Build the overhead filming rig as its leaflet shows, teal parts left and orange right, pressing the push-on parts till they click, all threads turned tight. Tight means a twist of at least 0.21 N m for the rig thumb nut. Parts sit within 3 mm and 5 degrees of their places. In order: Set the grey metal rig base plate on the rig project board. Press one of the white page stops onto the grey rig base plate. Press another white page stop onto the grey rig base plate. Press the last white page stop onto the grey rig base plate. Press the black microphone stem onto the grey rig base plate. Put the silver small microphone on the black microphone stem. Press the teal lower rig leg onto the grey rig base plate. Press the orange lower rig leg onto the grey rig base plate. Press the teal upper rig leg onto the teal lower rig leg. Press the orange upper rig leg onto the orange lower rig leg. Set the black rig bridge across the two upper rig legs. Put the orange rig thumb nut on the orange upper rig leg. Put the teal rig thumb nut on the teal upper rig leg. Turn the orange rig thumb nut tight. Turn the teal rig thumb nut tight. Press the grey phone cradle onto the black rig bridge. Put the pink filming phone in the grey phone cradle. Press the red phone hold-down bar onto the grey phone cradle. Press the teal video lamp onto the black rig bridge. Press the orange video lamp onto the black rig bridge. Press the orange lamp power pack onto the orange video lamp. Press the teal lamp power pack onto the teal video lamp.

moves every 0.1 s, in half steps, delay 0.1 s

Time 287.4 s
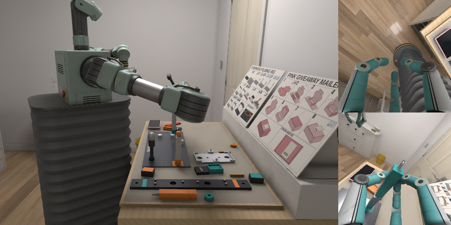C514 R510553554492522597600500508014t500477646i505510642m495510641e519539426 L429562632500600500598500481033t500524647i521488646m479488647e360508648

R497524497
R499524499
R499522499
R499522499
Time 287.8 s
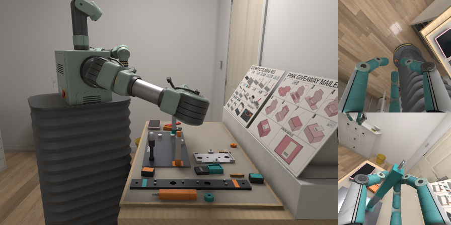C514 R510557554492521597600500508014t500477646i505510642m495510641e518541426 L429562632500600500598500481033t500524647i521488646m479488647e360508648

R497528497m525478474
R499534499
R499540499 L501498499
R500546497
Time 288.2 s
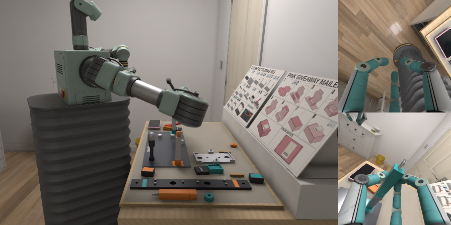C514 R510557554492519598600499509014t500478646i506510642m496510641e518543427 L428562631500600500598500481033t500524647i521488646m479488647e360508648

Ri472477471
hold
R501528499
R500516500
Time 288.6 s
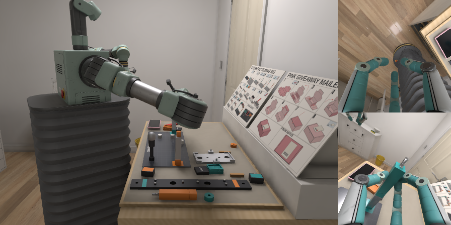C514 R510559554492518598600499509014t500478646i508511642m498510640e518544426 L428562631500600500598500481033t500524647i521488646m479488647e361508648

R499506499
R499496499
R499496499
R499496499
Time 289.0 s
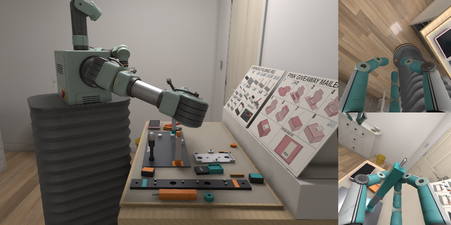C514 R510558554492521598600500508014t500478646i507510642m497510641e518543427 L429562632500600500598500481033t500524647i521488646m479488647e361508648

hold
hold
hold
hold
R499498499500500500500t500519491i484487488m513488489 L499482499
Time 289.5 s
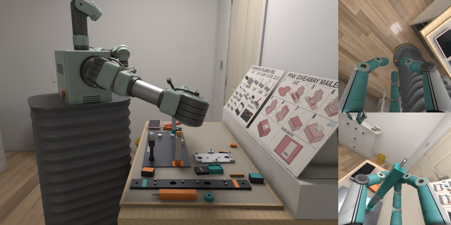C514 R510558554492522597600500508014t500478646i507510642m497510641e518542427 L429562631500600500598500481033t500524647i521488646m479488647e360508648

Rt500501500i499500500m501500500 L499462499
Rt500498500i501501500m499501500 L499426499
R497498500t500497500i502501500m498501500 L497396500
Rt500497500i502501500m498501500 L497376500
